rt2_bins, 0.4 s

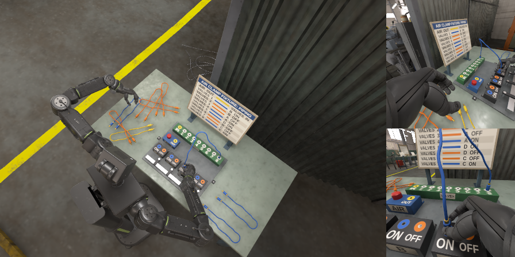R 443 -54 67, -5 65 -75, 100 7 0, 3, tips 12 27 104, 14 48 105, 5 37 53, -9 36 47, -18 35 43. L 372 423 282, -15 -55 -82, -97 26 0, 24, tips 13 -21 104, 18 -58 105, 3 -58 105, -10 -58 102, -23 -60 92. Base. Camera 85 -353 1652, 32 28 -90, 79 -61 10

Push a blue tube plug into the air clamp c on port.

0 128 127 121 128 128 128 255 128 128 128 128 128 128 128 128 128 128 128 128 128 128 128 128 128 128 128 128 128 178 128 128 128 128 128 128 128 128 128 128 128 128 128 128 128 128 128 128
